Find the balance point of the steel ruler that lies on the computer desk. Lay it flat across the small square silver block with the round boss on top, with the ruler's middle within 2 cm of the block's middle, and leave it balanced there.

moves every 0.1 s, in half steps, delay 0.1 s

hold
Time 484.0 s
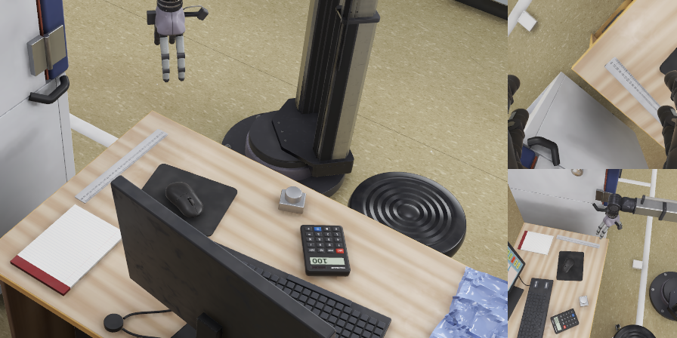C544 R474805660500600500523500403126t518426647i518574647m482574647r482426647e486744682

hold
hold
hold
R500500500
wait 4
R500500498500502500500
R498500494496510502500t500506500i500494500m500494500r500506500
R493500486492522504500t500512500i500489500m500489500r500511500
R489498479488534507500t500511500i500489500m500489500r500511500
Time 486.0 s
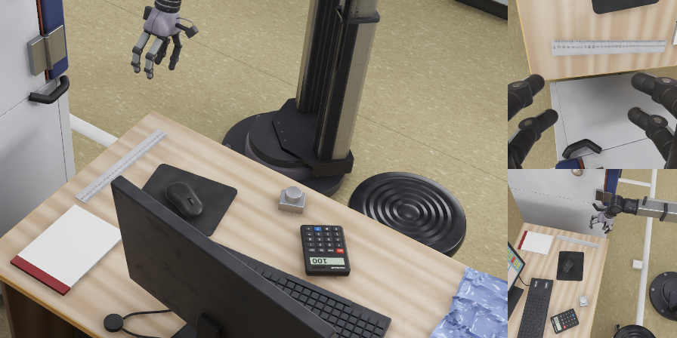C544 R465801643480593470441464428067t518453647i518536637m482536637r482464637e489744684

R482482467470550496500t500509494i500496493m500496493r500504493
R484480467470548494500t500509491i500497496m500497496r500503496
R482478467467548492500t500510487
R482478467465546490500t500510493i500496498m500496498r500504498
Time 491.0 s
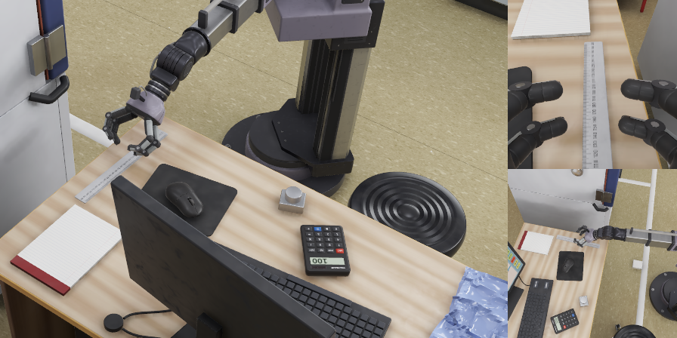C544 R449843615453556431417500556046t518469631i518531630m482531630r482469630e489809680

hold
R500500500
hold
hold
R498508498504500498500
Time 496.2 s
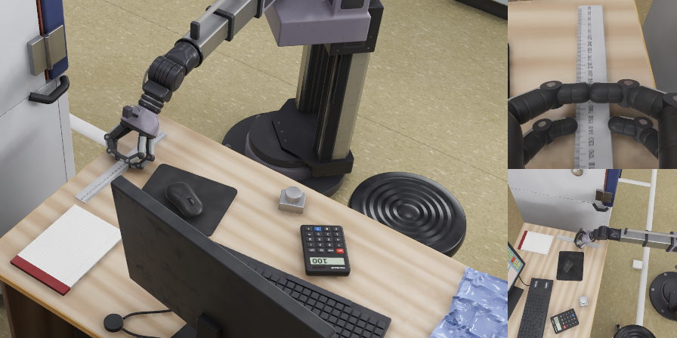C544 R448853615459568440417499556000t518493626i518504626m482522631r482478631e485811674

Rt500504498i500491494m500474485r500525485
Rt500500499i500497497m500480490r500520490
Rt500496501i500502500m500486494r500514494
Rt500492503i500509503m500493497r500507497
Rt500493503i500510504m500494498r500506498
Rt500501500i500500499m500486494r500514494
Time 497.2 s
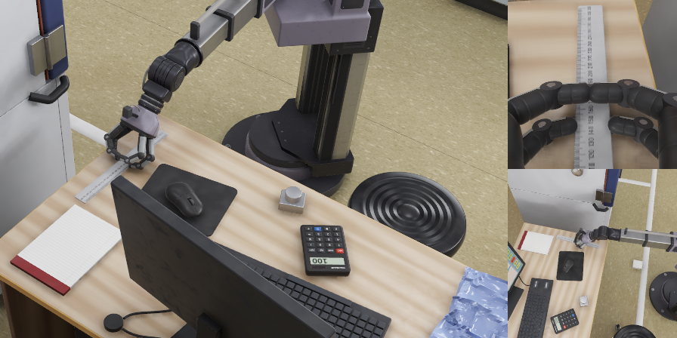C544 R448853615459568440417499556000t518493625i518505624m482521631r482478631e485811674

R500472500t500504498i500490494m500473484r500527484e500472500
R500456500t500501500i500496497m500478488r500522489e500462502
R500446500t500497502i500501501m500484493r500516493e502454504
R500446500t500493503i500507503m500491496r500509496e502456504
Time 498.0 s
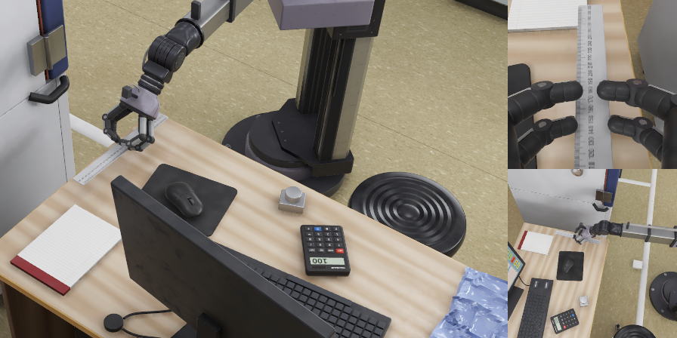C544 R448838614459568440417499556000t518491626i518505624m482521632r482478631e485796674

Rt500515489i500479483m500466475r500534475
Rt500509494i500486491m500468478r500532478
Rt500504499i500490495m500473484r500527484
R504500498t500500501i500495498m500478488r500522488
R522500495500496500500t500497502i500501501m500484493r500516493
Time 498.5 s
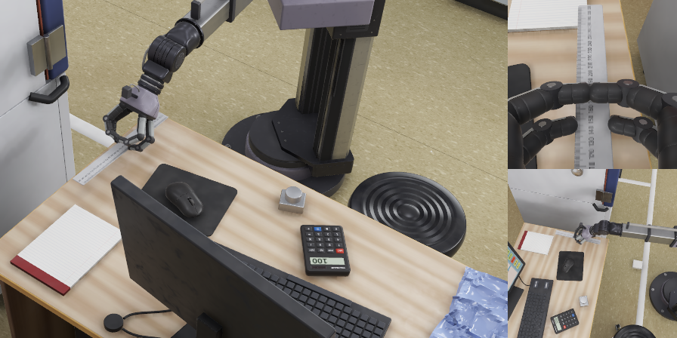C544 R448838614459568440417500556000t518493626i518504625m482522632r482478631e485796674

R545500489500492500500t500493503i500507503m500491496r500509496
R573500483500488500500t500492503i500510504m500494497r500506497
R595500478500486500500t500498501i500504502m500489495r500511495
R605500476500484500500t500508496i500490494m500479488r500521489
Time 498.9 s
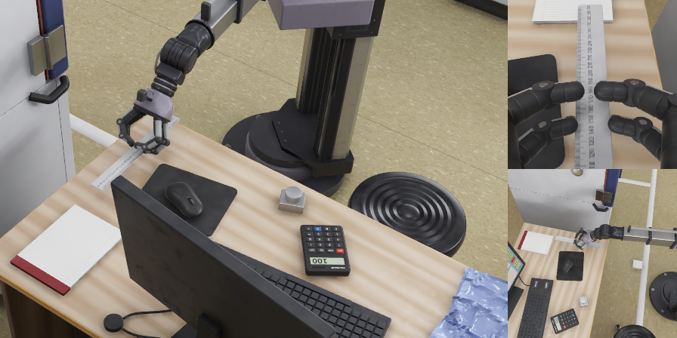C544 R463838611464568437413499549011t518485629i518512628m482522632r482479632e495796672

R607500475500482498500t500516490i500478484m500469479r500530479
R607500475500482498500t500515490i500478483m500466475r500533476
R607500475500484500500t500509495i500486490m500468478r500531479
R611500473500482500500t500505498i500491494m500473483r500527484
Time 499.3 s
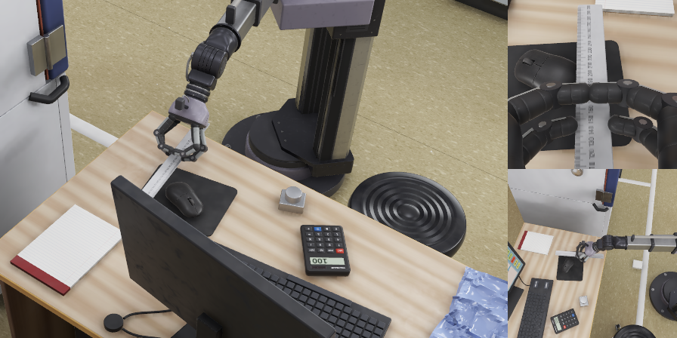C544 R487838605472568433407500538000t518493625i518504625m482521632r482478631e512796670

R609500473500482500500t500501500i500496497m500478488r500522488
R607500475500482498500t500497501i500501500m500484492r500516492
R607500475500482498500t500493503i500507503m500491496r500509496
R607500475500482500500t500492504i500510505m500494498r500506498
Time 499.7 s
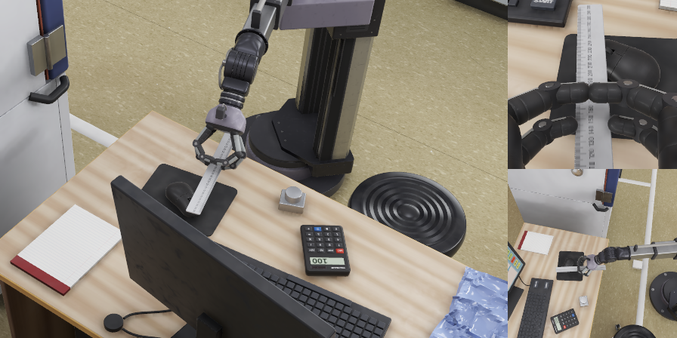C544 R511838599481568429403500525000t518489627i518506625m482521632r482478632e527796667

R609500473500482500500t500498502i500504502m500489495r500511495
R609500473500484498500t500508496i500489493m500478487r500522488
R607500475500484498500t500517489i500478483m500468478r500531478
R603500476500482500500t500515489i500479483m500466475r500533475
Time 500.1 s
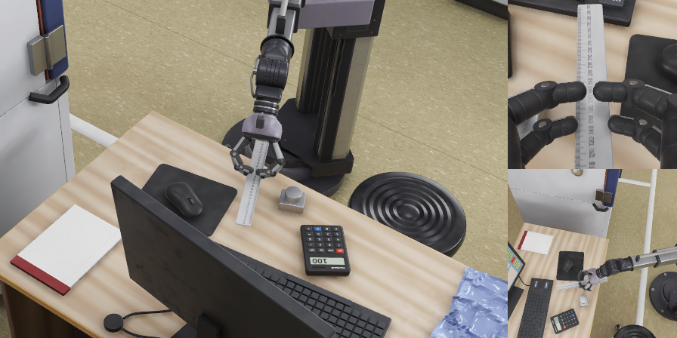C544 R538838592492568428401500511000t518493625i518505624m482521632r482478631e543796662

R595500478500484500500t500509494i500486490m500468477r500531478
R575500481500488498500t500504498i500491494m500473483r500527483
R553500487500490498500t500501501i500496498m500478488r500521489
R526500494t500497502i500501501m500484492r500515493
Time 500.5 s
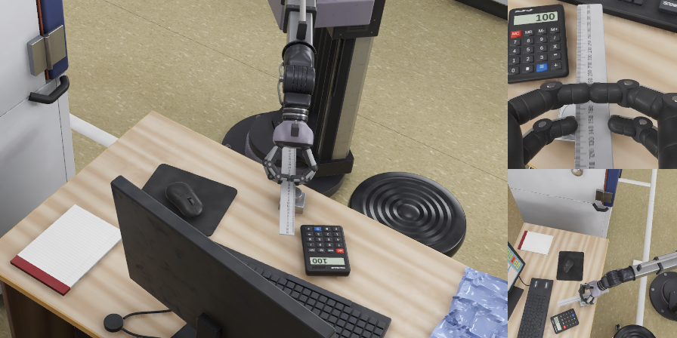C544 R552838589498568427400500503000t518492626i518505625m482521632r482478632e554796659

R508500500t500493504i500507504m500491496r500509496
Rt500492503i500510504m500494497r500506497
Rt500498501i500503502m500489495r500511495
Rt500508495i500490493m500479487r500521488
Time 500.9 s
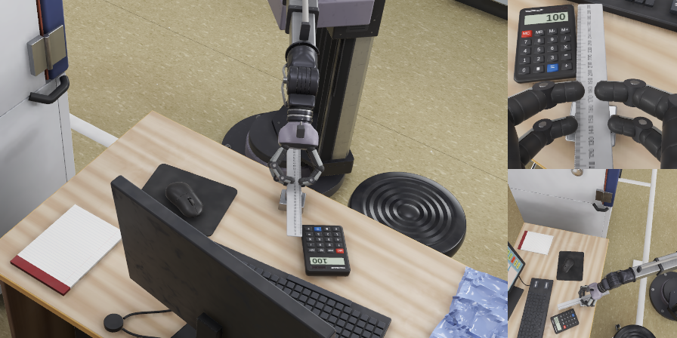C544 R553838589498568427400500503009t518486628i518511628m482521632r482478632e554796659

Rt500516490i500478484m500469479r500531479
R500502500t500515490i500479483m500466475r500533475
R500504500t500509495i500486490m500468478r500532478
R500508500t500505498i500490494m500473483r500527483
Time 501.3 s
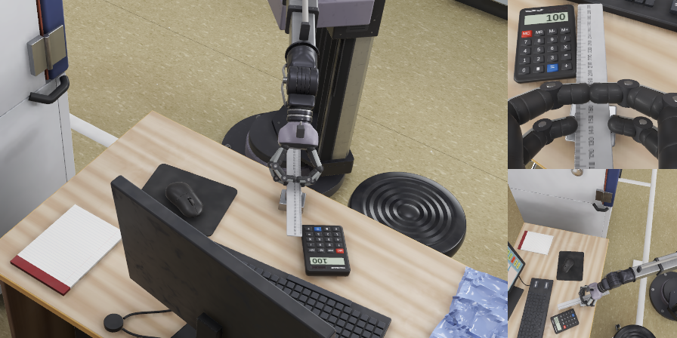C544 R553839589498568427400500503000t518493625i518505624m482521632r482478631e554797659

R500510500t500501500i500495498m500478488r500522488
R500508500t500497502i500501500m500484492r500516492
R500508500t500493504i500507503m500491496r500509496
R500510500t500492504i500510505m500494498r500506498
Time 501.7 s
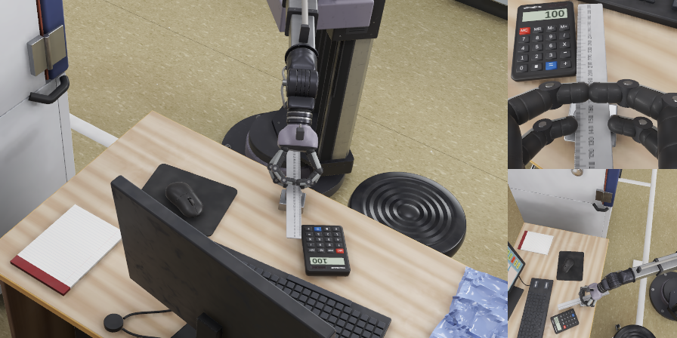C544 R553841589498568427400500503000t518490627i518506626m482521632r482478632e554799659

R500510500t500498501i500504502m500489495r500511495
R500508500t500508495i500490494m500479488r500521488
R500506500t500516489i500478483m500469478r500530479
R500500500t500515490i500478483m500467476r500533476
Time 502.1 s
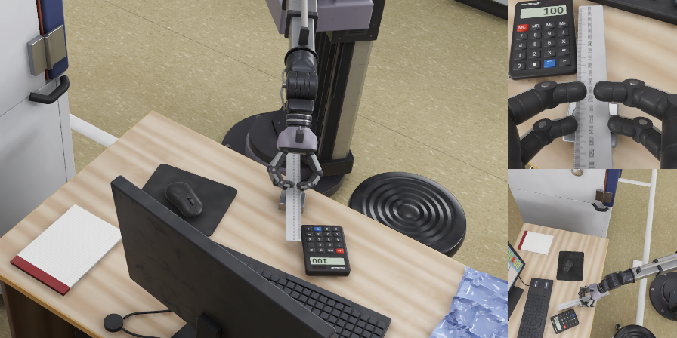C544 R553842589498568427400500503000t518492625i518505624m482521631r482478631e554800659

Rt500510494i500484488
hold
Rt500509494
hold
Rt500507495i500487489m500468478r500532478
Rt500496502i500500498m500480488r500520488
Rt500481506i500520505m500500497r500500497
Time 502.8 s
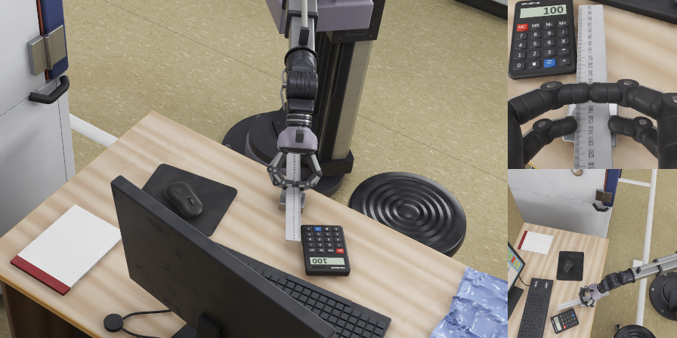C544 R553842589498568427400500503000t518493625i518504625m482521631r482478631e554800659

Rt500474506i500530507m500511500r500490500
Rt500478505i500527506m500513500r500488500
hold
Rm500504500r500495500
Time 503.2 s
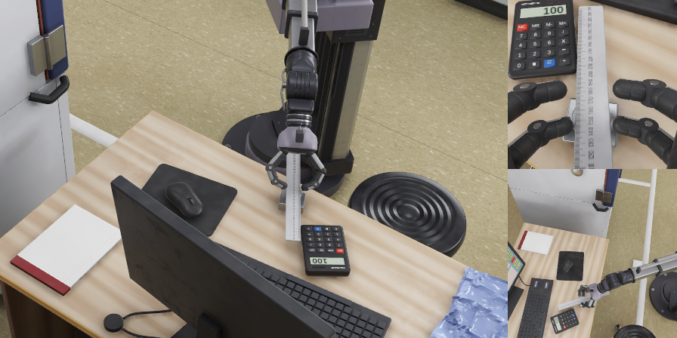C544 R553842589498568427400500503050t518466632i518532631m482532631r482468631e554800659

Rt500500499i500501500r500499500
hold
hold
R500496500t500501500
R500486500t500501500i500499500e500486500
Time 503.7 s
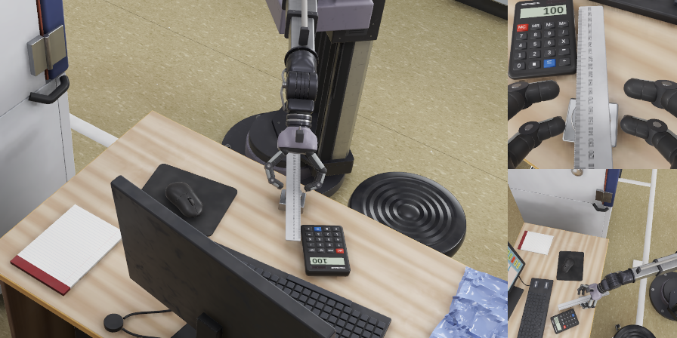C544 R553842589498568427400500503051t518466631i518533631m482533631r482467631e554800659

R500472500t500501500e500472500
R500458500e500462502
R500446500e500456506
R500442500e500456508
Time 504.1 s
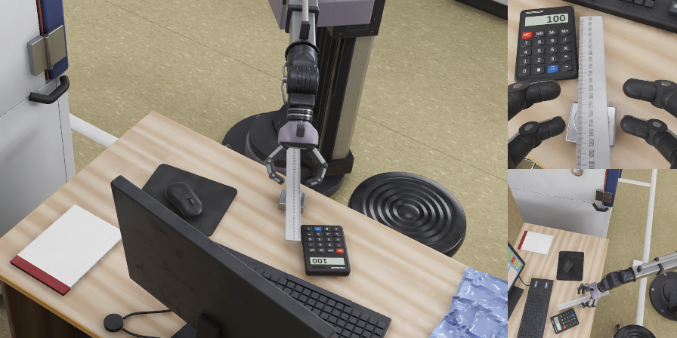C544 R553835589498568427400500503050t518467631i518533631m482533631r482467631e554792659

R500446500e500456504
R500448500e500456502
R500450500e500458502
R500454500e500458500
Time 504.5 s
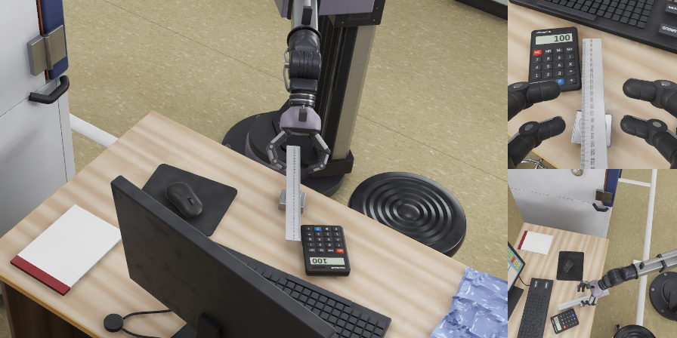C544 R553823589498567426400500503050t518467631i518533631m482533631r482467631e554782659

R500462500e500456494
R500480500e500474496
R500494500
hold
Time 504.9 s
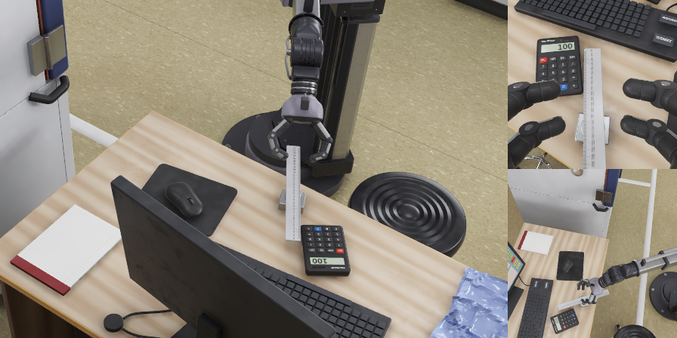C544 R553818589498568427400500503050t518467631i518533631m482533631r482467631e554776659

hold
hold
hold
hold
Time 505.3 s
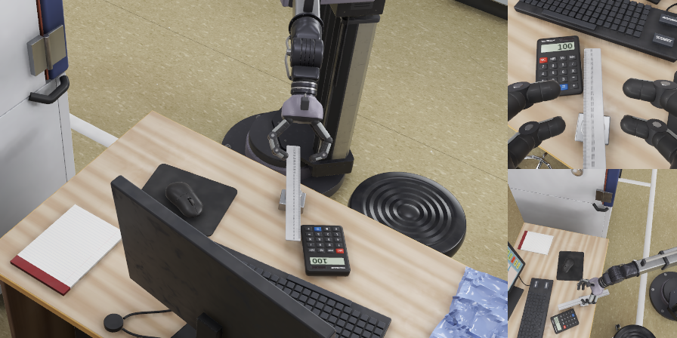C544 R553818589498568427400500503050t518467631i518533631m482533631r482467631e554776659

hold
hold
hold
hold
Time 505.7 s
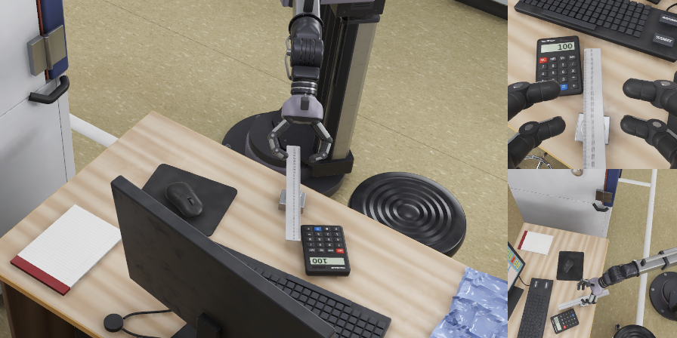C544 R553818589498568427400500503050t518467631i518533631m482533631r482467631e554776659

done
